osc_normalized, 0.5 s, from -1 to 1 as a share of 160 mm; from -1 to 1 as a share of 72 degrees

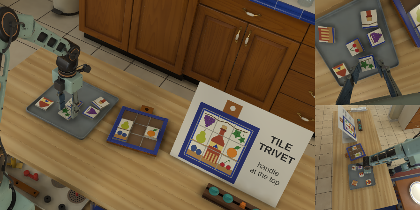R 533 163 52, 0 -1 -100, -4 -100 1, 51. Base. Camera -316 -600 1223, 65 30 -70, 54 -83 14

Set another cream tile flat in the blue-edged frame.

[0.295, -0.459, 0.134, -0.001, -0.002, 0.079, 0.32, 0.000, 0.000, 0.000]
